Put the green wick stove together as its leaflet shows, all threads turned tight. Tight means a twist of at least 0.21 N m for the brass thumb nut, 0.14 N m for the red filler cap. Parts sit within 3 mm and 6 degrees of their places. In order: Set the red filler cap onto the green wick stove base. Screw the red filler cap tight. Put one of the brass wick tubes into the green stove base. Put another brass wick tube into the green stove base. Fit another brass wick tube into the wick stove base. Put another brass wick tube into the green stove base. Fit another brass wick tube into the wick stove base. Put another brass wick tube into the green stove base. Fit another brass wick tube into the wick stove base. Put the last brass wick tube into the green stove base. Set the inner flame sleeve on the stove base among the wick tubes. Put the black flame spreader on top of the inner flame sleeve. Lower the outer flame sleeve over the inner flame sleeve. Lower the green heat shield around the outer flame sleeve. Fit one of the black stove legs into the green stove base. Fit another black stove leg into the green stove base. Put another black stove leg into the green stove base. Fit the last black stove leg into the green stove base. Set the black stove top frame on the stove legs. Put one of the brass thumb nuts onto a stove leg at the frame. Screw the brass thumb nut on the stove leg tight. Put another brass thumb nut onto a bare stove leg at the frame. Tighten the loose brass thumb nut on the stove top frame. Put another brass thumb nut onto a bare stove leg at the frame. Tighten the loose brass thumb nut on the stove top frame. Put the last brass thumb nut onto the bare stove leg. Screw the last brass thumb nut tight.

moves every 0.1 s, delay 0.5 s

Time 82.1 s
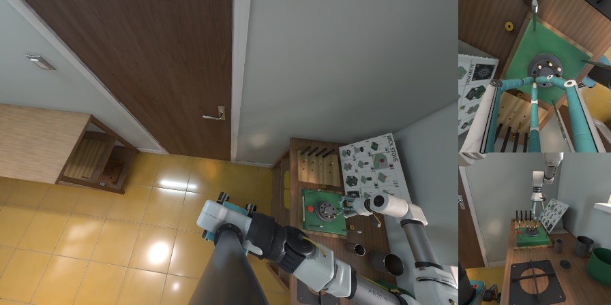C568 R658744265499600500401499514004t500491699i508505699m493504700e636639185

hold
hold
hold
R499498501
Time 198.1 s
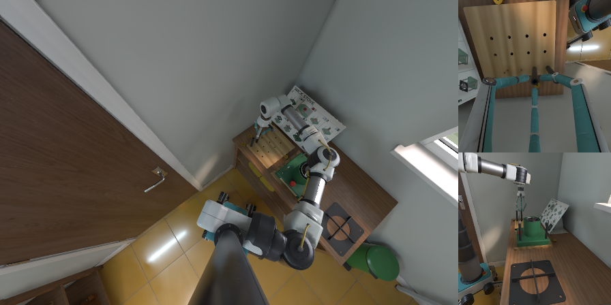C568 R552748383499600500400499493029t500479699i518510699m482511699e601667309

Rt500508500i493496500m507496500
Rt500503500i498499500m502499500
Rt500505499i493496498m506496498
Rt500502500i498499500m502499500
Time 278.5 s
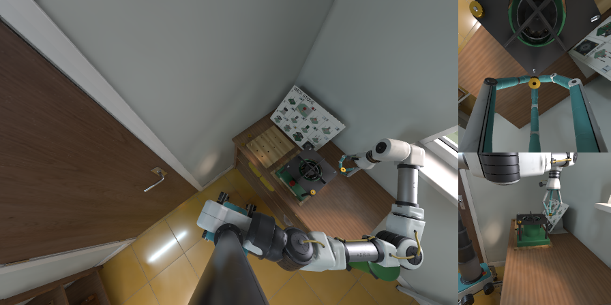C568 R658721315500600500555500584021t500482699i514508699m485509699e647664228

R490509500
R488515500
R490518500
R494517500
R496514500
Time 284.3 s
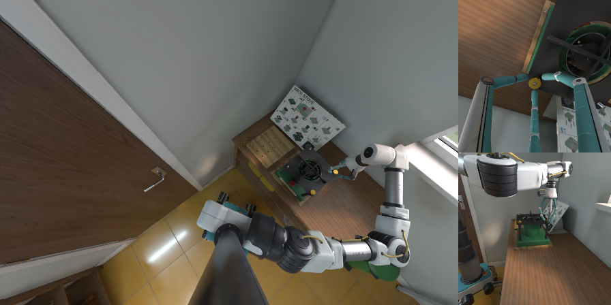C568 R655732315500600500435500576037t500475699i522513699m478513700e645672227

R498498499500423500500
R499499500500423500500
R499499500500423500500
R499498500500423500500
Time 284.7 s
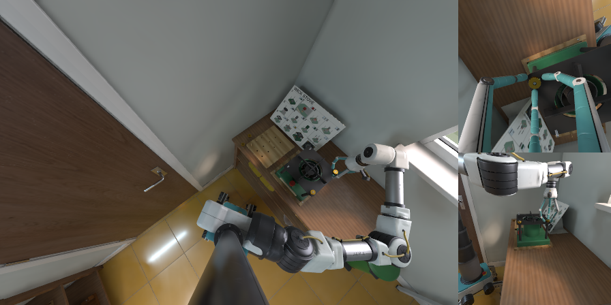C568 R655733315500600500401500513037t500475699i522513699m478513700e645671227

R498498499500423500500
R498498499500424500500
R498499499500424500500
R498499500500423500500
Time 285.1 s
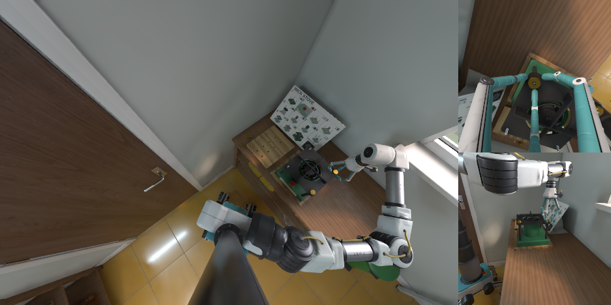C568 R655732315500600500425500434037t500475699i522513699m478513700e646670227

R498499500500423500500
R498498500500423500500
R499498499501423500500
R499498499500423500500
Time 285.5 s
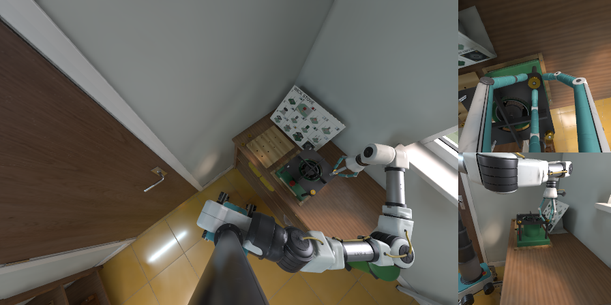C568 R655732315500600500499500400037t500475699i522513699m478513700e646670227

R499499499500423500500
R498499499500423500500
R499499500500427500500t500502500i498499500m503498500
R499498500500447500500t500508500i493496500m508495500
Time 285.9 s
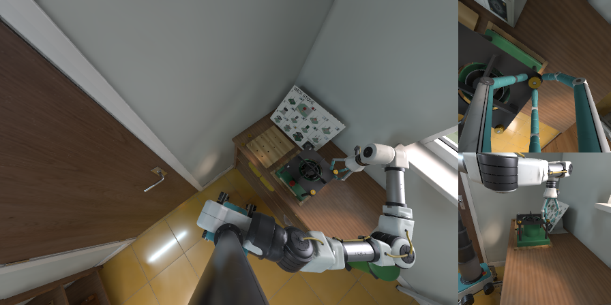C568 R655732315500600500581500441037t500475699i522513699m478513700e646669227

R499498499500470500500t500501500i499499500m502499499
Rt500506498i492495498m508495497
R498498499500496500500t500513496i485491495m516491494
Rt500519494i477487491m523486491
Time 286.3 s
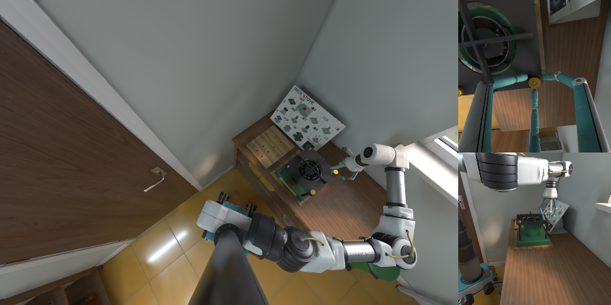C568 R655733315500600500598500521036t500476699i522513699m479513700e646668226

Ri478487491m522487491
R498498500t500517495m522488491
Ri478486491m523488491
hold
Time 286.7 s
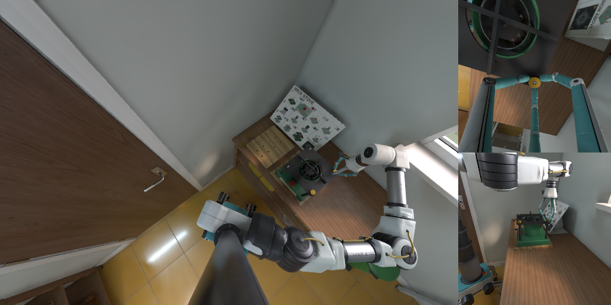C568 R655733315500600500589500546022t500482698i516509698m485509698e646668226

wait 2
R498498500500523500500
R498498500500547500500
R498498500500566500500
R498498500500573500500
R499498500500576500500
R499498500500577499500
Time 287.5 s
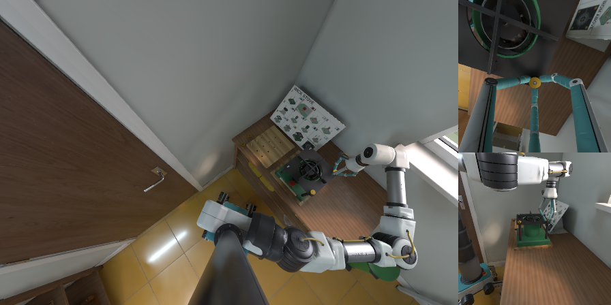C568 R655733315500600500591500542020t500483698i515509698m486508698e646668227

R499498500500577499500
R499498500500577499500t500517494i477488491m522489491
R500498500500577500500
R500499500500577500500
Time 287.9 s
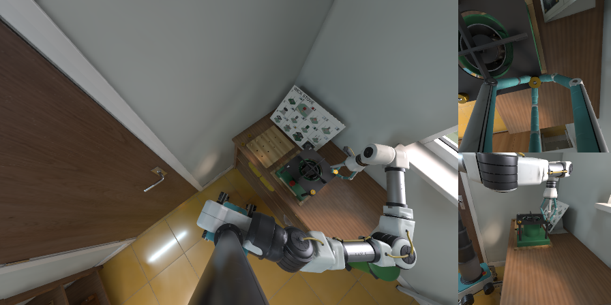C568 R655732315500600500598500479020t500483698i516508698m486508698e646668227

R500499500500577500500e500498500
R500498499500577499500
R500498499500577499500
R500498498500577499500
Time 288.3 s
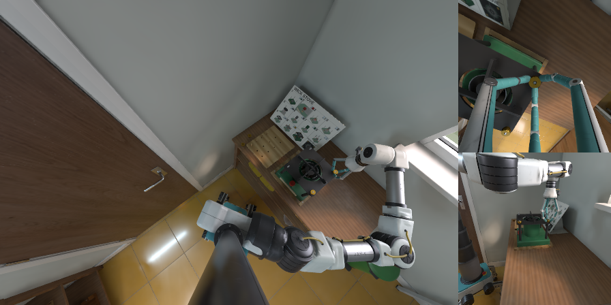C568 R655733315500600500549500413021t500483698i516508698m487508698e646669227

R500498498500577500500
R500498498500577500500
R500498498500578500500
R499499498500578500500
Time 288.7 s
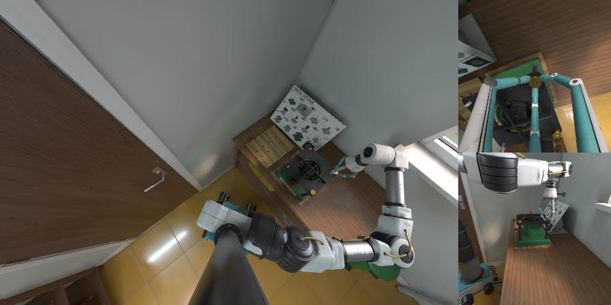C568 R655733315500600500458500409021t500484698i515509698m487509698e646670227

R499498498500577500500t500516495i476488491m523488491
R499498498499577500500
R498498498499577500500
R498498498499577500500
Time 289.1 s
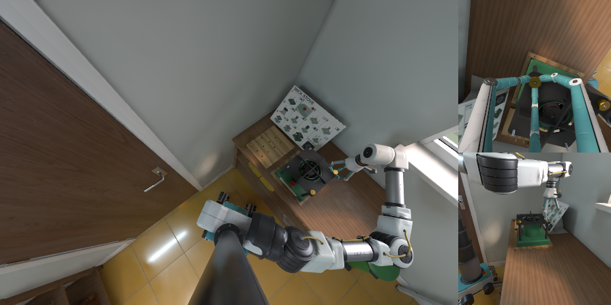C568 R655733315500600500404500471021t500484698i515509698m487509698e646671227

R498498498500577500500
R498499498500573500500t500512496i482490493m518491493
R497498499500554500500t500504499i494497498m506497498
R497498499t500499500i501500500m499500500
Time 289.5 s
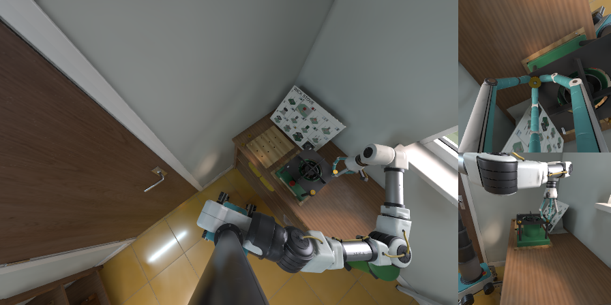C568 R656733315500600500410500544021t500484698i515509699m486509699e645672227

Rt500499500i501501500m499500500
Rt500498500i501501500m499500500
Rt500498500i502501500m499500500
Rt500495500i504502500m496502500
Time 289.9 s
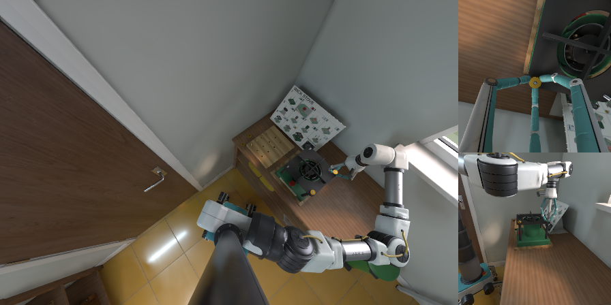C568 R656733315500600500477500597021t500484698i516510699m486510699e645673227

Rt500495500m494502500
Rt500496500i503501500
Rt500498501m498501500
R499499500500496500500
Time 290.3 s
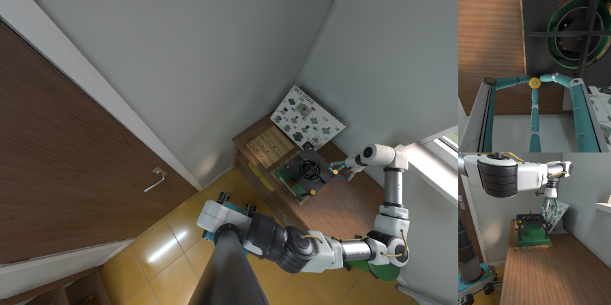C568 R655733315500600500488500599027t500481698i518511699m483511699e645673227

R499499500500477500500
R499499499500454500500
R499498499500436500500
R498498499500427500500
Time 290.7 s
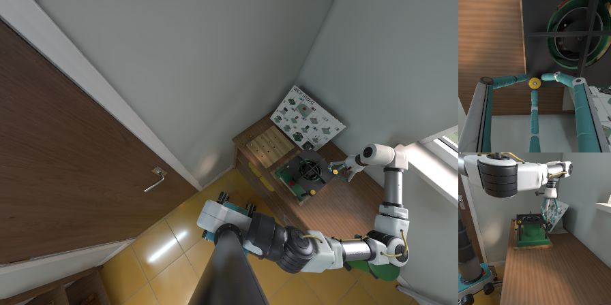C568 R655733315500600500488500599037t500476699i521512699m478513699e645673227

R498498500500424500500
R498499500500423500500
R498499500501422500500
R499498499501422500500
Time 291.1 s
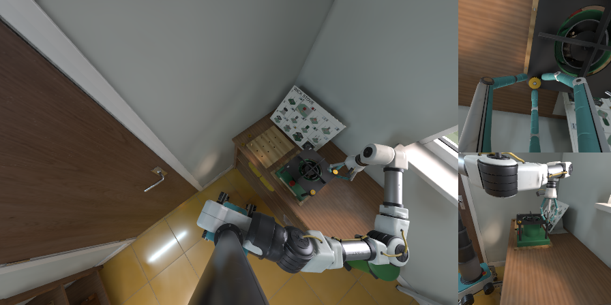C568 R655733315500600500460500592038t500475699i522512699m478513699e645673228

R499498499501422500500
R499498499500423499500
R498499499500423499500
R498499500500423500500
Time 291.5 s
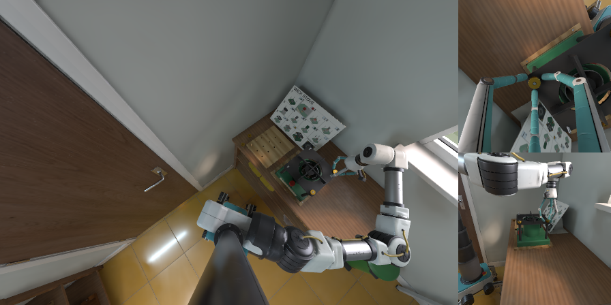C568 R655733315500600499403500522038t500475699i522512699m478513699e645672227

R498498499500422500500
R499498500500422500500
R499498500500422500500
R498498500500423500500
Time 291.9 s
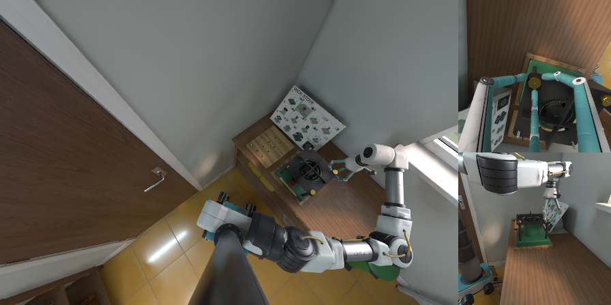C568 R655733315500600500419500441038t500475699i522512699m478513699e646671227

R498499499500423500500
R498499499500423500500
R498498499501422500500
R499498500500422500500
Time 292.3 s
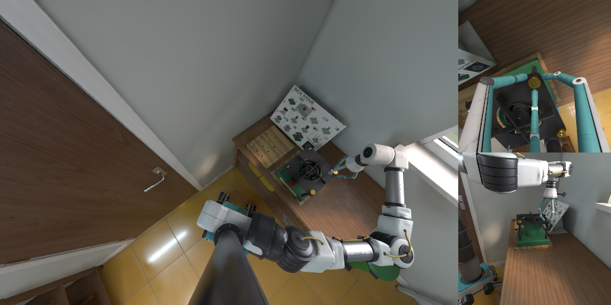C568 R655733315500600500491500400038t500475699i522512699m478513699e646670227

R499498499500422500500
R499499499500423500500
R498499499500423500500
R498499499500427500500t500503500i498499500m501499500
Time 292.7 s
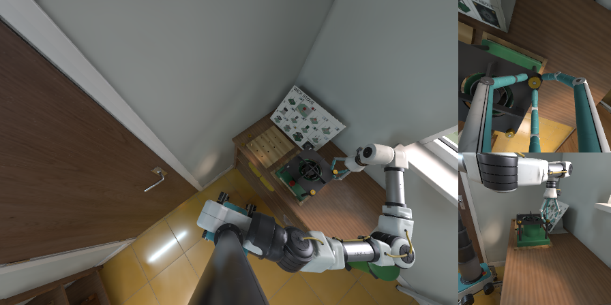C568 R655733315500600500569500428038t500475699i522512699m478513699e646669227

R498498500500446500500t500508500i494496500m506496500
R499499500500469500500t500502500i499500500m501499500
Rt500505498i493496498m507496498
Rt500502500i499500500m501499500
